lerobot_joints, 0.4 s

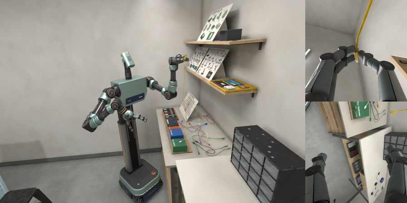R joints 13 50 136 72 -89 2, 452 -221 1198, 43 45 -79, 59 53 62, 126, tips 0 -75 146, 12 74 147, -12 74 147. L joints 71 -1 106 28 -77 -77, 636 122 1667, 86 -48 17, 51 83 -25, 3, tips 0 12 145, 12 -9 146, -12 -8 146. Torso joints 844. Base. Camera 1375 -833 1800, -72 60 -35, 66 74 -8
{"right_j1.pos": 13.0, "right_j2.pos": 50.4, "right_j3.pos": 136.3, "right_j4.pos": 71.6, "right_j5.pos": -89.0, "right_j6.pos": 1.8, "right_grip.pos": 100, "right_thumb_x.pos": 0.0, "right_thumb_y.pos": -74.9, "right_thumb_z.pos": 145.6, "right_index_x.pos": 11.5, "right_index_y.pos": 73.7, "right_index_z.pos": 146.7, "right_middle_x.pos": -11.5, "right_middle_y.pos": 73.7, "right_middle_z.pos": 146.7, "left_j1.pos": 70.5, "left_j2.pos": -0.8, "left_j3.pos": 106.3, "left_j4.pos": 28.4, "left_j5.pos": -77.2, "left_j6.pos": -77.1, "left_grip.pos": 2, "left_thumb_x.pos": 0.0, "left_thumb_y.pos": 11.6, "left_thumb_z.pos": 144.8, "left_index_x.pos": 11.5, "left_index_y.pos": -8.9, "left_index_z.pos": 146.4, "left_middle_x.pos": -11.5, "left_middle_y.pos": -8.2, "left_middle_z.pos": 146.4, "t1.pos": 844.1, "forward.pos": 0.0, "left.pos": 0.0, "turn_left.pos": 0.0}

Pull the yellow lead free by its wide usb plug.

{"right_j1.pos": 13.6, "right_j2.pos": 56.6, "right_j3.pos": 135.1, "right_j4.pos": 67.5, "right_j5.pos": -86.8, "right_j6.pos": 17.5, "right_grip.pos": 100, "right_thumb_x.pos": 0.0, "right_thumb_y.pos": -74.9, "right_thumb_z.pos": 145.6, "right_index_x.pos": 11.5, "right_index_y.pos": 73.6, "right_index_z.pos": 146.8, "right_middle_x.pos": -11.5, "right_middle_y.pos": 73.6, "right_middle_z.pos": 146.8, "left_j1.pos": 84.0, "left_j2.pos": -6.8, "left_j3.pos": 88.1, "left_j4.pos": 33.7, "left_j5.pos": -77.4, "left_j6.pos": -84.5, "left_grip.pos": 0, "left_thumb_x.pos": 0.0, "left_thumb_y.pos": -6.4, "left_thumb_z.pos": 135.9, "left_index_x.pos": 11.5, "left_index_y.pos": 6.2, "left_index_z.pos": 139.4, "left_middle_x.pos": -11.5, "left_middle_y.pos": 5.8, "left_middle_z.pos": 139.4, "t1.pos": 844.0, "forward.pos": 0.1, "left.pos": 0.0, "turn_left.pos": 0.0}
